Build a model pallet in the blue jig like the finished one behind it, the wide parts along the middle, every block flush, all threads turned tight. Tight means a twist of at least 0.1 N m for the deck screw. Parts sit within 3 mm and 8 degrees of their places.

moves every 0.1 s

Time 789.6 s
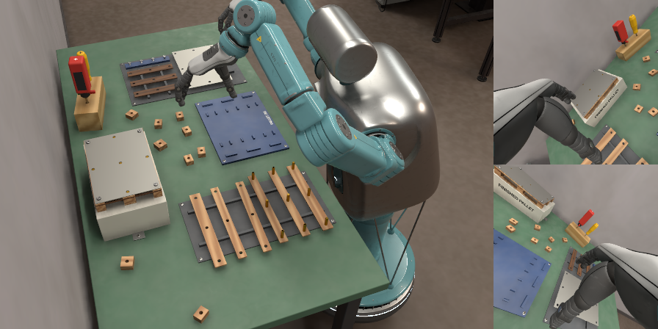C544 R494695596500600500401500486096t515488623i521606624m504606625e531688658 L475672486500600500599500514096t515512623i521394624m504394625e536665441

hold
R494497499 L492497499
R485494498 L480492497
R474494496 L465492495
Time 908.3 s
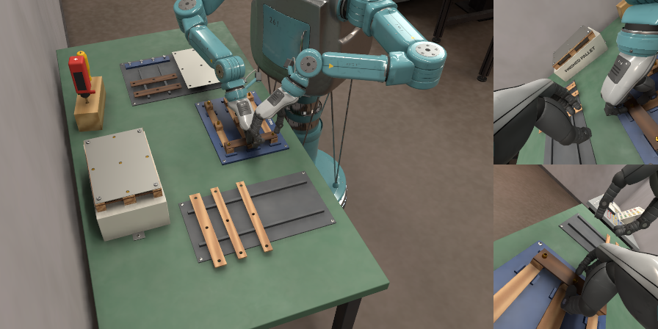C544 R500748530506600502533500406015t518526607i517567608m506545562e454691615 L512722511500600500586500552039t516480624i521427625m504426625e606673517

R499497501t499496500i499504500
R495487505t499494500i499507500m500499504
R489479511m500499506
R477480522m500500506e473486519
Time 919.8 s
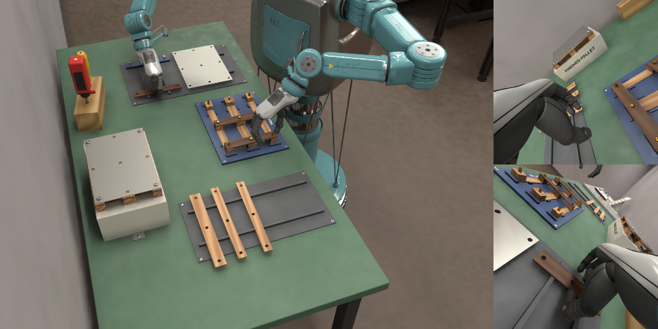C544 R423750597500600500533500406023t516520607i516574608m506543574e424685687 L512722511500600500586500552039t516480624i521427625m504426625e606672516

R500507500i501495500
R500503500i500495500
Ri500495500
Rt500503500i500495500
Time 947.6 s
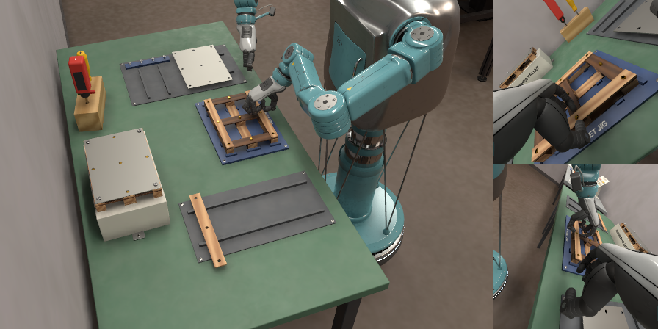C544 R501737613506600499489500401021t517522606i517572608m506544574e521678705 L508746561499600503595500533013t518473607i518435608m506456563e549695496

L495479485t498509500i498490499m500501507
L490480469t498506499m500501507e511481476
L485487455499500500500m500500506e519481467
L482492446e526485465
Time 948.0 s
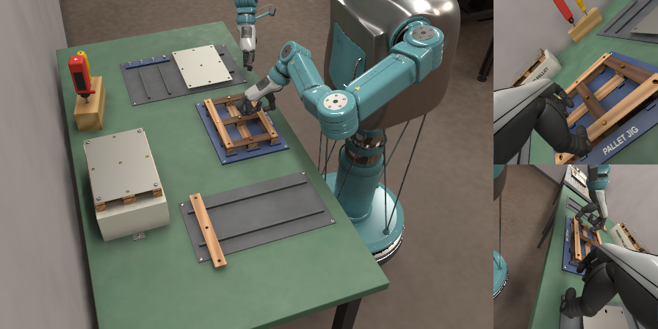C544 R501737613506600499489500401021t517522606i517572608m506544574e521679705 L504739549499600502595500533026t516482606i516425607m506457571e553688487

L481496443m500499503e530489467
L481498442
L481500441
L481501441
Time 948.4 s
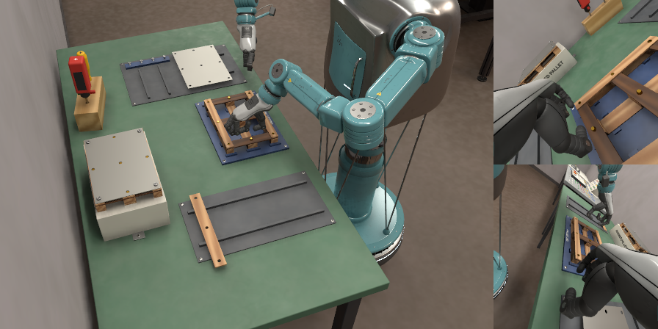C544 R501737613506600499489500401021t517522606i517572608m506544574e521678705 L496738525500600502595500532026t516482606i516425607m506456574e566684474

L481502442499499500500
L481502442e517493488
L481502442499500500500
L481501441
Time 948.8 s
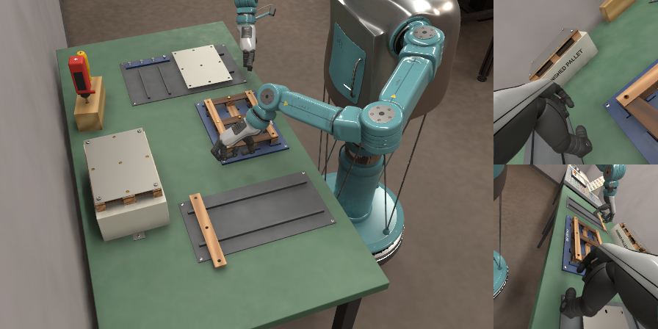C544 R501737613506600499489500401021t517522606i517572608m506544574e521678705 L488739500500600501594500533026t516482606i516425607m506456574e573682469

L481502442
L481503442
L481504442
L482505444499500500500
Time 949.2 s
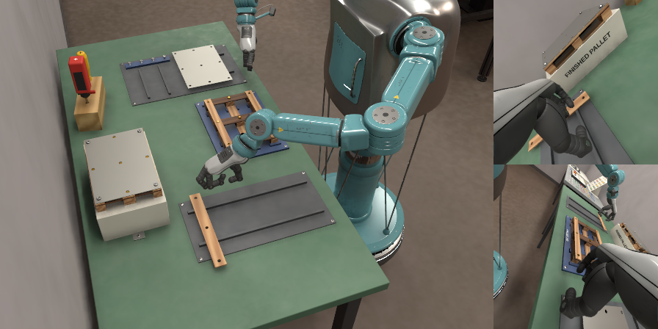C544 R501737613506600499489500401021t517522606i517572608m506544574e521678705 L480740475500600501594499533026t516482606i516425607m506456574e574682468

L483508447e485501509
L485511453
L487513462
L492518476
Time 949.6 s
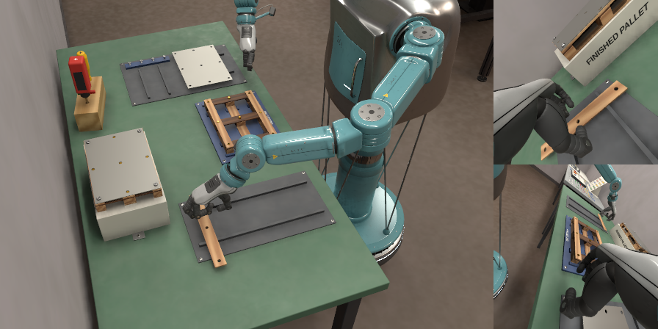C544 R501737613506600499489500401021t517522606i517572608m506544574e521678705 L473744455500600501594499533026t516482606i516425607m506456574e567684473

L496518488
L498512495
hold
hold
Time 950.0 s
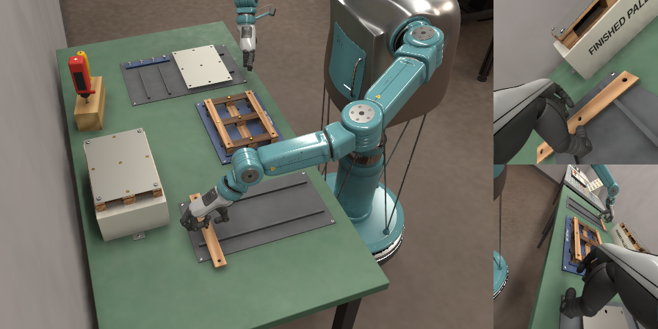C544 R501737613506600499489500401021t517522606i517572608m506544574e521678705 L472749452500600500594500533026t516482606i516425607m506456574e564687476

hold
L501505500t501496500i501505500
L501509500
Li501505500
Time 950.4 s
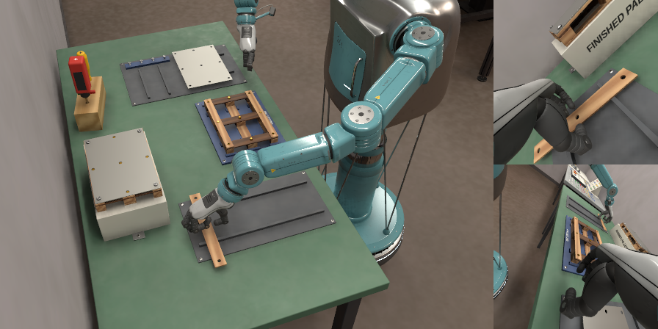C544 R501737613506600499489500401021t517522606i517572608m506544574e521678705 L472752452500600500594500533021t517478606i517429607m506456574e564688476

L500502500t500498500i500505500
L500500500i500505500
Lt500498500i500505500
Lt501496500i501505500
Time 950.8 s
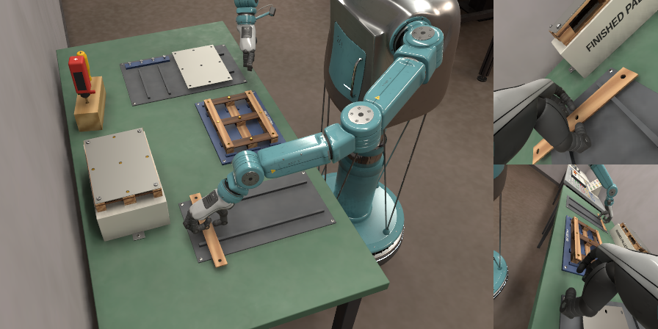C544 R501737613506600499489500401021t517522606i517572608m506544574e521678705 L472752452500600500594500533016t517476606i517435607m506456574e564688477

Lt501496500i501505500
Lt500499500i500500501
L500500500t500498499i500502499m500500499
L500497500t500496498i501504497m500500497
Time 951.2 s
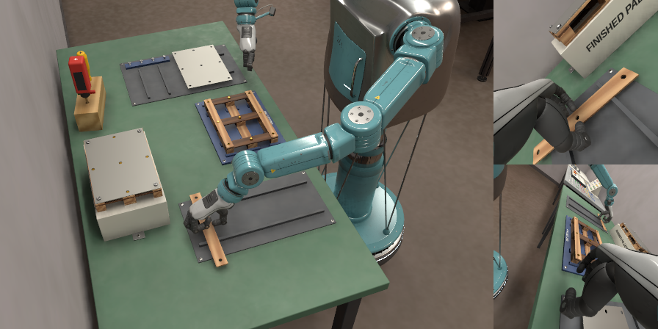C544 R501737613506600499489500401021t517522606i517572608m506544574e521678705 L472751452500600500594500533015t517475607i518435608m507456574e564688477

L500493502
L502486510t500496498i501506497m500500497
L504481521i501506498m500500497
L507480536m500500497
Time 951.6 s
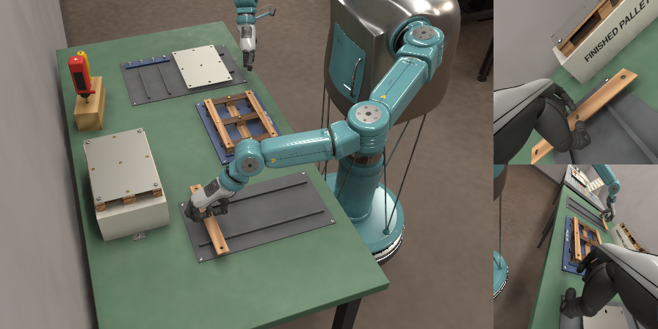C544 R501737613506600499489500401021t517522606i517572608m506544574e521678705 L473745458500600500594500533014t518474607i518434608m507456569e567685474

L509484550
L511488558m500500497e510490492
L511490561501500500500e504492496
L512493562e499496500
